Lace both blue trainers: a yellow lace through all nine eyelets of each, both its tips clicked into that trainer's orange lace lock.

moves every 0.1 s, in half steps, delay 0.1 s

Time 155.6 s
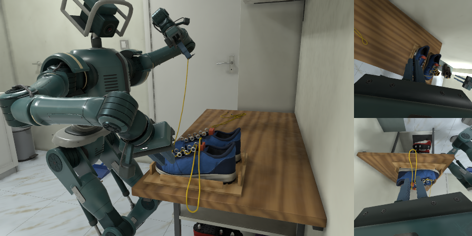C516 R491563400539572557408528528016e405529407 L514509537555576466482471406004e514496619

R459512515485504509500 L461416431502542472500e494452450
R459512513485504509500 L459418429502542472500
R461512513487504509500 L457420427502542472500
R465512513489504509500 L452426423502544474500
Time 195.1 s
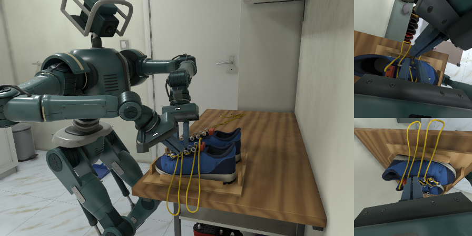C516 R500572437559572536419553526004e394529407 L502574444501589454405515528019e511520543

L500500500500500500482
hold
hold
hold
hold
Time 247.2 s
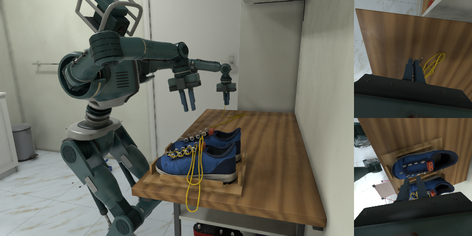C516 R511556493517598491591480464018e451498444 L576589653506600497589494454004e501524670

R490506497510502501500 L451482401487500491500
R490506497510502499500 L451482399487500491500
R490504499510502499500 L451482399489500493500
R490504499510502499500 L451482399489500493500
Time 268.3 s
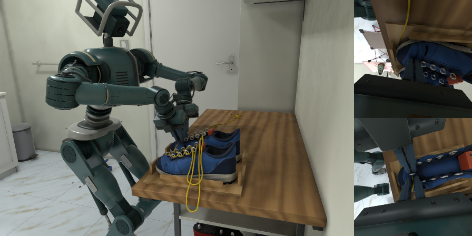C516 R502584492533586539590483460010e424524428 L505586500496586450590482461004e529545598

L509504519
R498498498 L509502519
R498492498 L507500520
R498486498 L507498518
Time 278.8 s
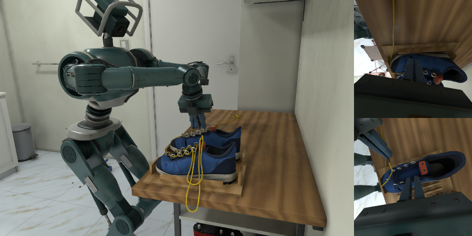C516 R523569484523590537590494458008e441517434 L517580513504591459586476455004e532532609

R531494488512498505500 L496496504508490499500
R520510501506500504500
R513520509 L498498502
R507522512500500500500
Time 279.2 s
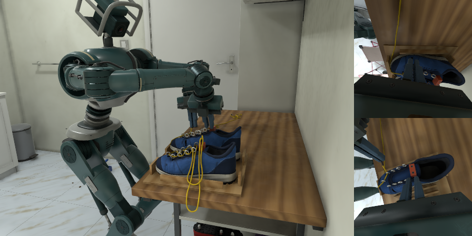C516 R529569482519588544591501458008e446520437 L516580514506593464589478460004e532531606

R503522508
R500522502
R500522500
R500520502
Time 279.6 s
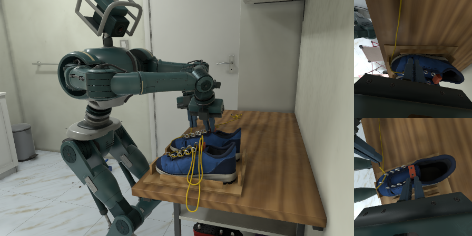C516 R529572483520587544591501458008e447521437 L516579514506593464589478460004e532531606

R500514502
hold
hold
hold
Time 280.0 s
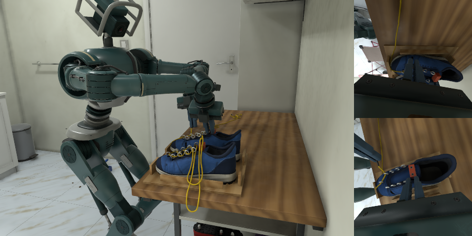C516 R529574483519587544591501458008e447522437 L516580514506593464589478460004e532531606

hold
hold
R500496498 L500500498
R500490494 L500502496
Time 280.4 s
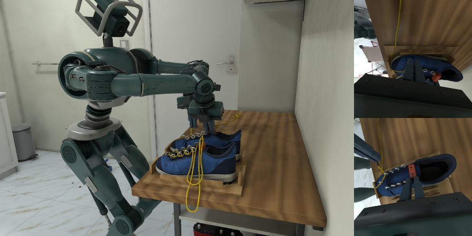C516 R529573483519588544591501458008e447522437 L516580514506593464589478460004e532531606

R497486492 L498504494
R497484492 L497506492
R498482494 L497506490
R500482494 L497506488
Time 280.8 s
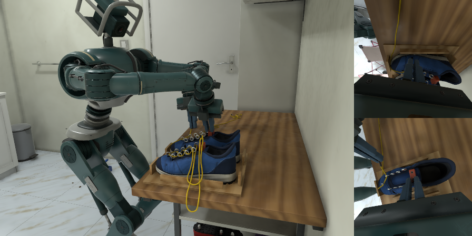C516 R528571482519588544591501458008e447521437 L516580513506593464589478460004e532531605

R500486494 L497504488
R498490494 L497504492500498500500
R498494496 L500502496
hold
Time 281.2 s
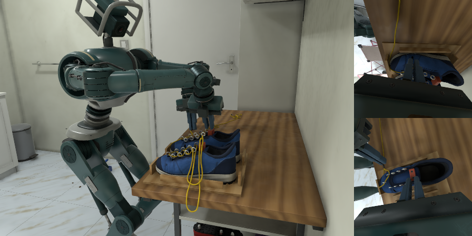C516 R528568481519588544591501458008e446520436 L515581511507593464589478460004e532532602

hold
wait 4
R505502510
R509504519500502500500
R509512517
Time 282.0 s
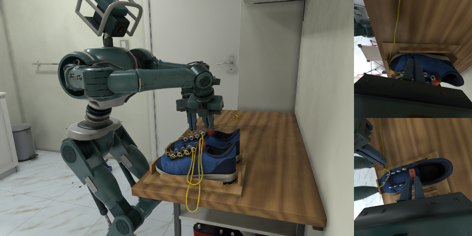C516 R529568482519588544591501458008e447520437 L515581511507593464589478460004e532532602

R505518508e506500504
R500518502
R500516502
R498522500
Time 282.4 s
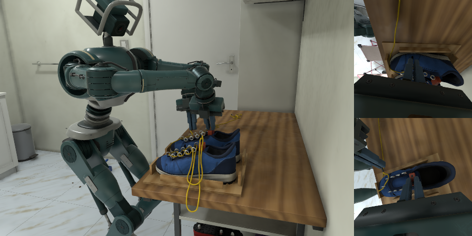C516 R530570483520588544590501457008e448520437 L515581511507593464589478460004e532531602

R498526500
hold
hold
L502500500
L504498504
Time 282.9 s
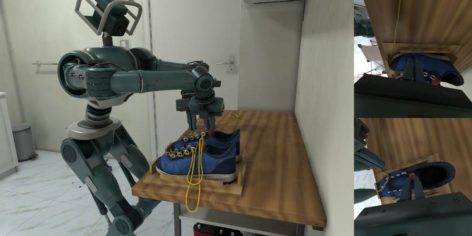C516 R530570483521587544590500457008e447520437 L515581511507593464589478460004e532531602

L507498508
L507498510
L507496510502500500500
L509496509
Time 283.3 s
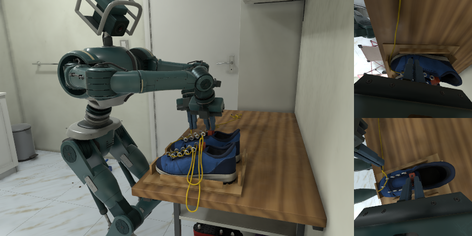C516 R530570483521587544590500457008e447520437 L516581513507593464589478460004e532531604

L509498509
L507498510
L507496510502500500500
L507496510
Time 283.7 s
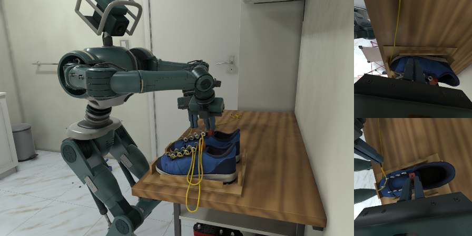C516 R530570483521587544590500457008e447520437 L517580514507593465589478460004e532531606

L509496509
L507498512
L507498512
L507498510502500500500
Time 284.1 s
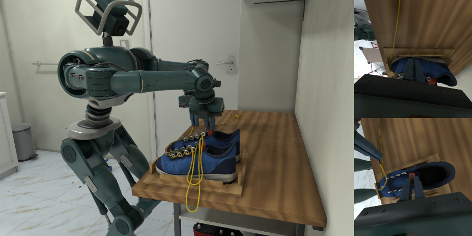C516 R530570483521587544590500457008e447520437 L518579517507593465589478460004e532530609

L507498508
L507498508
L507498510
L507498510
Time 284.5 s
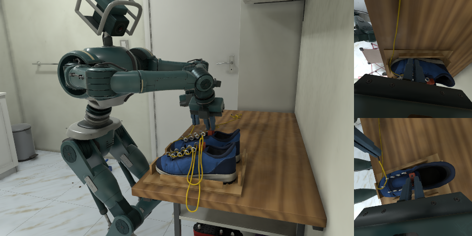C516 R530570483521587544590500457008e447520437 L519578519507594466589478460004e532529610

L507498510502500500500
L509496509
L509496509
L507498510
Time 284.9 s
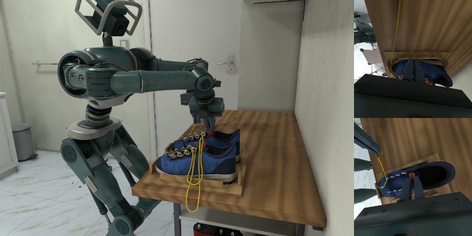C516 R530570483521587544590500457008e447520437 L521577521508594467589478460004e532529612

L507498510
L507498510502500500500
L507498508
L507498508
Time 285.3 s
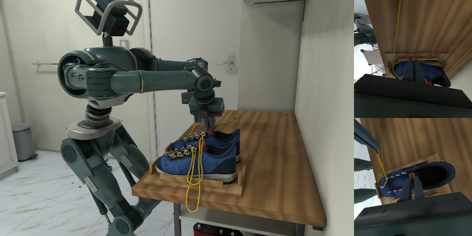C516 R530570483521587544590500457008e447520437 L521577523508594467589479459004e532528614

L509496509
L509496509
L507498510
L507498510502500500500
